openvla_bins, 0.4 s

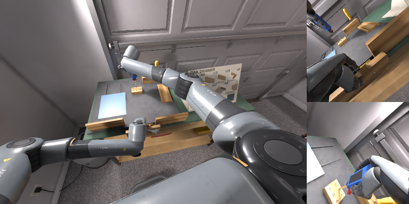R -161 -212 762, 11 55 83, -52 -68 52, 36, tips 17 20 123, 26 71 125, 6 75 125, -14 68 122. L -63 175 652, 1 67 74, 13 74 -66, 11, tips 17 -33 123, 25 -61 124, 6 -61 124, -14 -60 121. Base. Camera 635, 0 -66 -75

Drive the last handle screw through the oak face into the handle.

129 129 128 128 128 128 58 128 128 128 128 128 128 128 128 128 128 128 128 128 128 128 128 128 128 0 128 128 128 128 128 128 128 128 128 128 128 128 128 128 128
